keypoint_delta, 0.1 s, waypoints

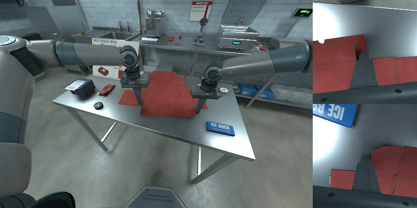R 243 470 411, 0 100 0, -100 0 8, 0. L -94 421 436, 8 100 -1, -99 8 8, 0. Base. Head 4 45. Camera 486, 0 71 71, 100 0 0

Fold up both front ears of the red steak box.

R499499500505499499496500500 L511520502522499499530493498 B500500500 E497500
